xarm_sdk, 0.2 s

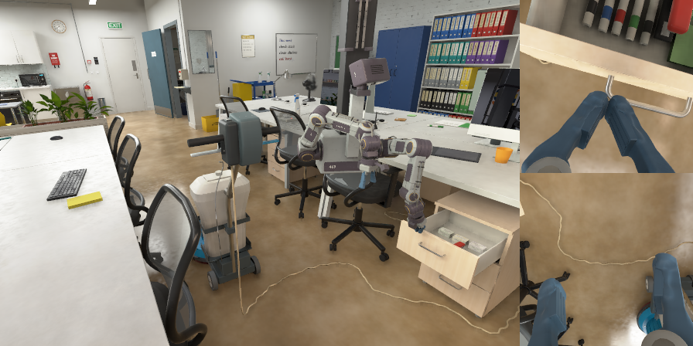R 368 -6 887, 0 4 -100, 63 -78 -3, 72. L 301 301 593, -25 40 -88, 85 53 0, 0. Base. Camera 1488 -456 1407, -93 -1 -38, 0 100 -3
right.set_servo_cartesian([367.6, -5.9, 886.9, -178.4, -1.6, 38.8])
right.set_gripper_position(850)
left.set_servo_cartesian([301.0, 300.8, 592.8, 179.8, -28.2, 121.8])
left.set_gripper_position(0)
base.move(0.0, 0.0, 0.0)

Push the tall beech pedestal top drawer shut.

right.set_servo_cartesian([367.7, -5.7, 886.8, -178.3, -1.7, 38.8])
left.set_servo_cartesian([297.0, 302.7, 557.8, 180.0, -27.9, 121.7])
left.set_gripper_position(9)
